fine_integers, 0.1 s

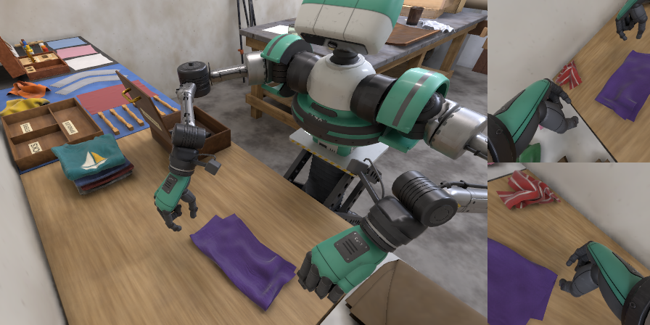R 566 -50 89, -19 8 -98, 98 6 -19, 19, tips 15 23 124, 15 70 126, 7 44 74, -10 41 66, -22 39 59. L 487 285 177, 2 -8 -100, -95 31 -4, 19, tips 15 -23 125, 15 -70 126, 6 -44 74, -10 -40 66, -21 -39 60. Base. Camera 749 384 641, -51 -59 -63, -75 66 0
56608,-5015,8855,-20208,-21393,1059,1876,1487,2322,12409,1542,7022,12557,666,4374,7365,-992,4068,6600,-2168,3923,5912,48685,28526,17748,18200,-25143,1201,1861,1502,-2346,12470,1531,-7020,12560,643,-4395,7413,-995,-4023,6616,-2110,-3886,5990,0,0,0

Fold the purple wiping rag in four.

54171,-4730,8796,-20402,-21628,651,1826,1479,2351,12409,1532,7029,12555,662,4371,7371,-995,4075,6571,-2146,3923,5913,48128,26489,15106,18674,-24615,1137,1844,1493,-2364,12470,1523,-6998,12559,638,-4392,7388,-1009,-4036,6547,-2084,-3878,5995,-6,-7,3
